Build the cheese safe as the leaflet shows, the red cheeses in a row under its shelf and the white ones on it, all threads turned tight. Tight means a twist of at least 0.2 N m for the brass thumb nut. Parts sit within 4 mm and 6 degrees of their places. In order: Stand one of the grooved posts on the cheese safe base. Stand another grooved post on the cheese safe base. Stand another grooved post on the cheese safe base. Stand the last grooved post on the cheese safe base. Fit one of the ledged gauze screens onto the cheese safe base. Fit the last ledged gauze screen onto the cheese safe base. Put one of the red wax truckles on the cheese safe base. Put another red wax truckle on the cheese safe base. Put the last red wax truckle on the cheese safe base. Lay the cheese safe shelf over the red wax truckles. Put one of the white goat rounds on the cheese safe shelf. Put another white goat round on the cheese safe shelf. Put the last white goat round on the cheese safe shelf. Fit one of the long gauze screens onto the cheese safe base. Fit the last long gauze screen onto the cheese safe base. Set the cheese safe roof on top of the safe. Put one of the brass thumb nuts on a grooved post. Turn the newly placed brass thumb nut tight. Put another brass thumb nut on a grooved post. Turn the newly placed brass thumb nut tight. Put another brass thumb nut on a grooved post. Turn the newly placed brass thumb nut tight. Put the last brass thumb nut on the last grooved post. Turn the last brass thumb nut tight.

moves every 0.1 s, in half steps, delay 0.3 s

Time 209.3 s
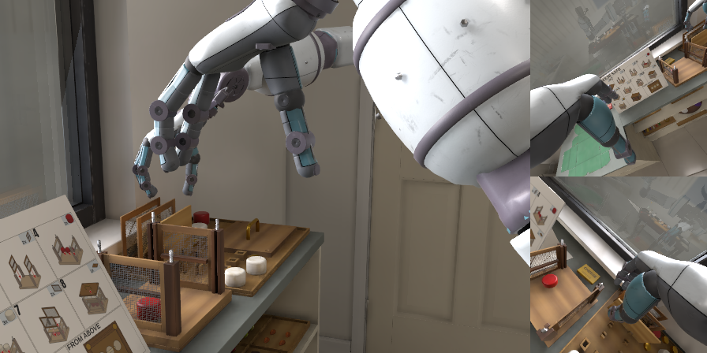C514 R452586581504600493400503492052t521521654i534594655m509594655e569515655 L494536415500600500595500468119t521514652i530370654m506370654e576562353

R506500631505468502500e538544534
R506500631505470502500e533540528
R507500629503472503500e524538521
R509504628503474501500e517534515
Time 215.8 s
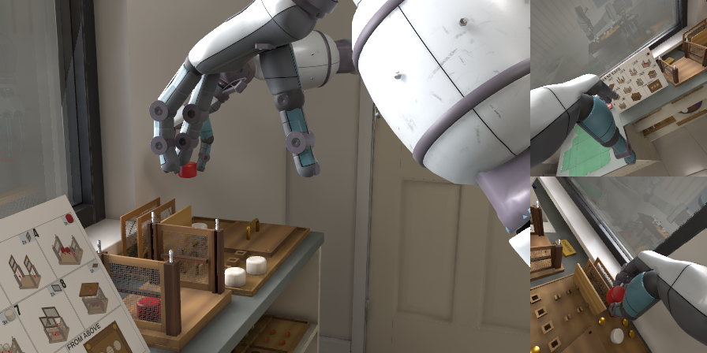C514 R456583617501600500401501483036t521530654i534586655m509586655e585518667 L494536415500600500595500468119t521514652i530370654m506370654e576562353

R497500376500520500500e441468444
R498500378500520500500e437464435
R497502376499520498500e435470429
R499508375499520498500e432478424
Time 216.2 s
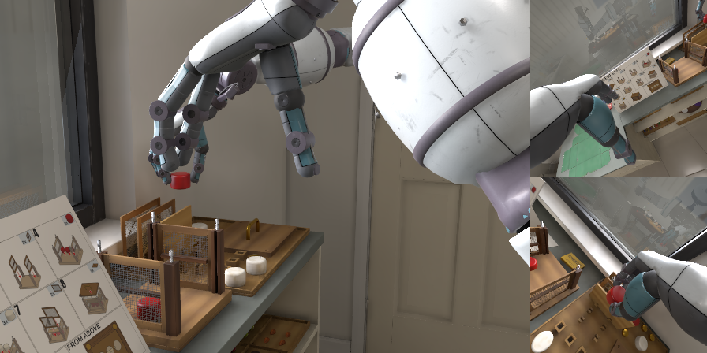C514 R456583594502600500400502497036t521530654i534586655m509586655e576513660 L494536415500600500595500468119t521514652i530370654m506370654e576562353

R498516378500520500500e433484421
R496532385500518500500e432496418
R496552394500516500500e431510416
R499578412500516500500e438526426
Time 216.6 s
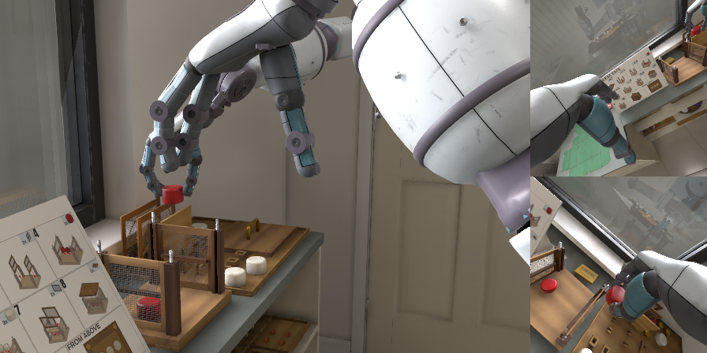C514 R455584568502600499401502512035t522530654i534586655m509585654e562507645 L494536415500600499595500468119t521514652i530370654m506370654e576562353

R498594432500516500500e443540435
R500608457500514500500e455550453
R499608477500510500500m500498500e465554467
R500586489500506500500e478546483
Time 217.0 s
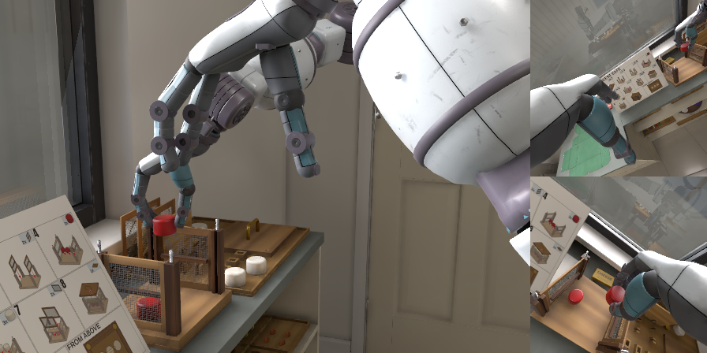C514 R454595545502600499403502525035t522530654i534586655m509585654e548508628 L494536415500600500595500468119t521514652i530370654m506370654e576562353

R501562497e485536489
R500532500
R500512500
hold
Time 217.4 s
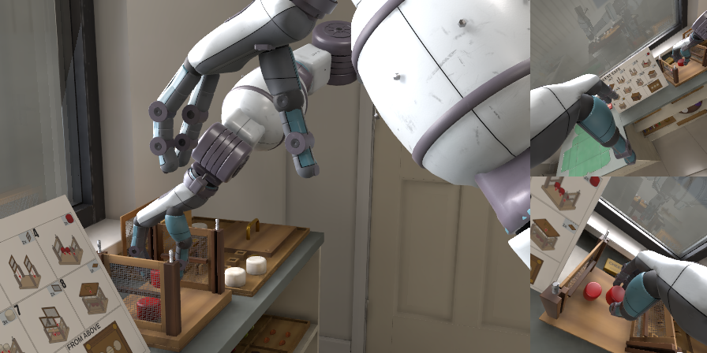C514 R454618538502600499406503533035t522530654i534586655m509585655e539521619 L494536415500600500595500468119t521514652i530370654m506370654e576562353

hold
hold
R501514502501502502500
R501526502
